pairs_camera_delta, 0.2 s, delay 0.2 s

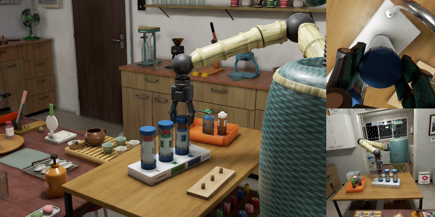R 79 47 1674, 1 96 29, 93 10 -35, 60. Base. Camera 1616, -1 -96 -29

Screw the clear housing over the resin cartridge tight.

position x=+0 y=+0 z=-1 rotation rx=+0.0 ry=+1.3 rz=+0.4 grip=+13 | base forward=+0 left=+0 turn_left=+0.0
